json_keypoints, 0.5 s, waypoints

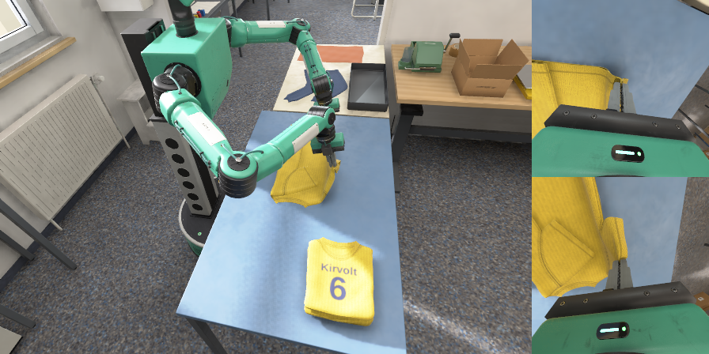R 613 -201 131, 26 -1 -97, 97 -1 26, 2. L 591 147 53, 27 -1 -96, 96 -1 27, 3. Base. Camera 596 -1021 910, -20 66 -72, 97 21 -8
{"right": {"points": [581.7, -199.8, 247.2, 602.1, -200.6, 128.4, 623.5, -200.8, 134.2]}, "left": {"points": [558.4, 147.7, 168.6, 602.1, 146.5, 56.3, 579.9, 146.7, 50.0]}, "base": [0.0, 0.0, 0.000]}

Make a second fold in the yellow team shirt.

{"right": {"points": [500.6, -199.0, 250.7, 534.2, -199.9, 135.0, 554.2, -200.1, 142.8]}, "left": {"points": [526.7, 147.0, 167.2, 582.4, 146.6, 60.3, 561.8, 146.8, 51.9]}, "base": [0.9, 0.8, 0.000]}
